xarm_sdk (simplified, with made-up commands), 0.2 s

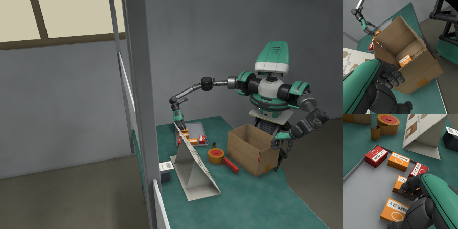R 524 -447 67, -28 16 -95, 69 72 -8, 57, tips 14 11 125, 21 82 126, 4 82 125, -13 83 122, -28 84 109. L 567 322 218, 1 0 -100, 25 97 0, 40, tips 15 -19 124, 21 -74 126, 4 -74 125, -12 -75 121, -27 -77 110. Base. Camera 1767 699 1021, -62 -64 -45, -70 71 -5
right.set_servo_cartesian([524.2, -447.2, 66.7, -174.9, -18.4, 134.9])
right.set_gripper_position(501)
right.move_thumb(14.4, 10.7, 124.5)
right.move_index(20.7, 82.4, 125.6)
right.move_middle(3.8, 82.2, 125.1)
right.move_ring(-13.0, 82.6, 121.7)
right.move_little(-27.5, 84.4, 109.2)
left.set_servo_cartesian([567.4, 321.7, 217.6, -179.9, 0.5, 165.3])
left.set_gripper_position(353)
left.move_thumb(15.2, -19.4, 124.4)
left.move_index(21.1, -74.4, 125.6)
left.move_middle(4.0, -74.2, 125.5)
left.move_ring(-12.3, -74.8, 121.2)
left.move_little(-27.1, -76.7, 109.5)
base.move(0.0, 0.0, 0.0)

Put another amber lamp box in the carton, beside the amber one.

right.set_servo_cartesian([524.7, -450.1, 62.9, -174.8, -18.0, 134.9])
right.set_gripper_position(497)
right.move_thumb(14.5, 10.5, 124.5)
right.move_index(20.7, 82.8, 125.6)
right.move_middle(3.9, 81.9, 125.1)
right.move_ring(-12.9, 82.7, 121.7)
right.move_little(-27.6, 84.6, 109.2)
left.set_servo_cartesian([567.1, 322.0, 218.0, -179.9, 0.6, 165.3])
left.set_gripper_position(357)
left.move_thumb(15.1, -19.7, 124.4)
left.move_index(21.0, -74.8, 125.6)
left.move_middle(4.1, -74.7, 125.5)
left.move_little(-27.2, -76.8, 109.5)
